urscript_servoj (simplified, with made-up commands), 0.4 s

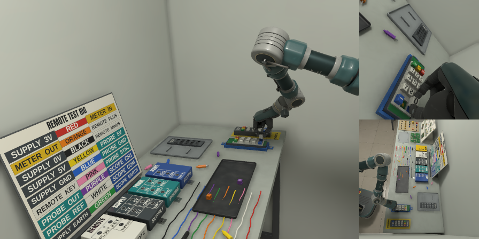R joints 136 54 86 128 140 66 37, -31 -594 64, -15 -17 -97, 30 -95 13, 3, tips 15 34 124, 16 58 125, 7 45 63, -10 43 56, -22 42 51. Torso joints 630. Base. Camera 1067 -65 561, -70 -64 -32, -65 76 -10
servoj([2.3690, 0.9430, 1.5068, 2.2322, 2.4517, 1.1536, 0.6487])
rq_move(247)
set_thumb([0.015, 0.034, 0.124])
set_index([0.016, 0.058, 0.125])
set_middle([0.007, 0.045, 0.063])
set_ring([-0.010, 0.043, 0.056])
set_little([-0.022, 0.042, 0.051])
set_torso([0.630])
set_base([0.000, 0.000, 0.0000])

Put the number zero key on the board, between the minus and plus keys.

servoj([2.3681, 0.9481, 1.5373, 2.2332, 2.5061, 1.1179, 0.6459])
rq_move(255)
set_thumb([0.016, 0.046, 0.120])
set_index([0.018, 0.046, 0.121])
set_little([-0.021, 0.041, 0.052])
set_base([0.000, 0.000, 0.0001])
